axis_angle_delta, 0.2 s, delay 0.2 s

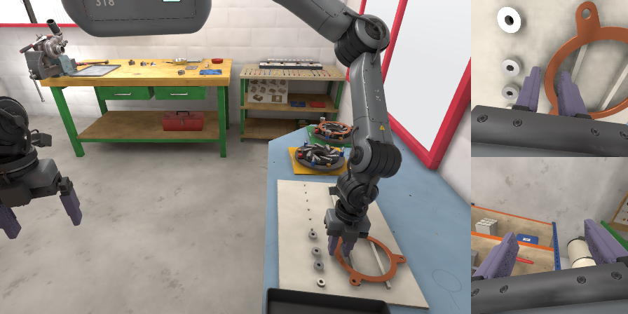R 308 -243 259, 0 0 -100, 0 100 0, 94. L 393 394 41, 0 0 -100, 41 91 0, 28. Base. Camera 753 -5 613, -82 25 -52, 30 95 -1

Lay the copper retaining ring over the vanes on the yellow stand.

right position: 0.0 0.0 0.0
left position: 0.0 0.0 -0.5; gripper: 0.0
base: 0.0 0.0 0.0
